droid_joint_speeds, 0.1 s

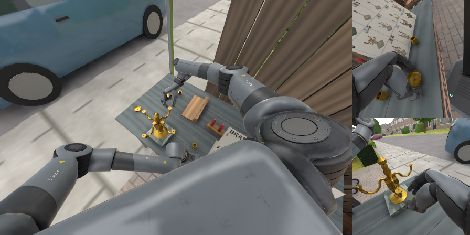R joints 60 39 -72 44 139 -83 -52, 535 -162 162, -67 24 -71, 34 94 0, 26, tips 16 26 124, 25 68 125, 6 68 125, -13 40 67. L joints 51 15 -110 102 47 -32 -9, 178 -152 21, 0 1 -100, 50 86 0, 66, tips 17 -5 123, 27 -88 125, 6 -88 124, -13 -40 66. Torso joints 751. Base. Head -23 59. Camera 113 -27 750, 47 -20 -86, -39 -92 0

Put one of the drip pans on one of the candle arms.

[0.00, 0.00, 0.00, -0.01, 0.00, 0.00, 0.00, 0.73, 0.000, 0.000, 0.000, 0.000, 0.000, 0.000, 0.000, 0.000, 0.000, 0.000, 0.000, 0.000, 0.00, -0.01, -0.01, -0.03, 0.01, 0.01, -0.01, 0.31, 0.000, 0.000, 0.000, 0.000, 0.000, 0.000, 0.000, 0.000, 0.000, 0.000, 0.000, 0.000, -0.001, 0.000, 0.000, 0.00, 0.00, 0.00]
